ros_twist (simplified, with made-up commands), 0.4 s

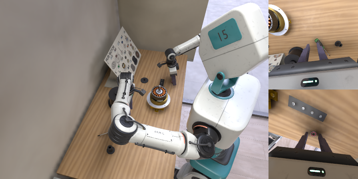R 401 -326 19, -17 -12 -98, 58 -81 0, 48. L 460 150 161, 0 0 -100, -35 94 0, 32. Base. Camera 54 625 1052, 40 -52 -75, -82 -57 -4

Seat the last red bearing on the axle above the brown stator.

right_twist: {linear: {x: 0.000, y: 0.000, z: -0.002}, angular: {x: 0.00, y: 0.00, z: 0.00}}
right_gripper: {position: 0.008}
left_twist: {linear: {x: 0.000, y: 0.000, z: 0.000}, angular: {x: 0.00, y: 0.00, z: 0.00}}
left_gripper: {position: 0.032}
cmd_vel: {linear: {x: 0.000, y: 0.000}, angular: {z: 0.000}}
